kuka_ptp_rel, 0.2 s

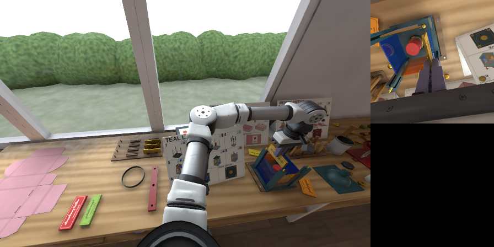R joints 12 99 87 87 81 93 81, 551 -471 216, -1 0 -100, 1 100 0, 2. Torso joints 672. Base. Head -7 39. Camera 255 -10 675, 77 -9 -63, -12 -99 0

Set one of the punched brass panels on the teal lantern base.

PTP_REL {A1 -0.08, A2 -0.14, A3 0.12, A4 0.11, A5 0.12, A6 -0.15, A7 -0.01}
GRIP(0.2)
